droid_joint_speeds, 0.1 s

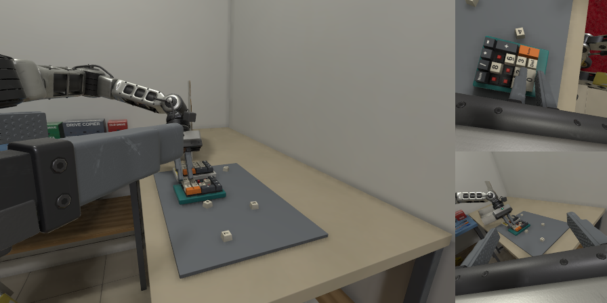R joints 16 18 16 138 -92 80 -21, 374 -127 265, 44 89 -7, 90 -45 0, 110. L joints 99 83 -112 106 -59 57 -65, 402 304 56, 16 -57 -80, -96 -27 1, 15. Torso joints 337. Camera 449 -287 299, 10 95 -28, 99 -10 2

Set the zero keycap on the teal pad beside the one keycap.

[0.00, 0.00, 0.00, 0.00, 0.00, 0.00, 0.00, 0.00, -0.01, 0.00, 0.00, 0.00, 0.01, 0.00, -0.01, 0.73, 0.000]
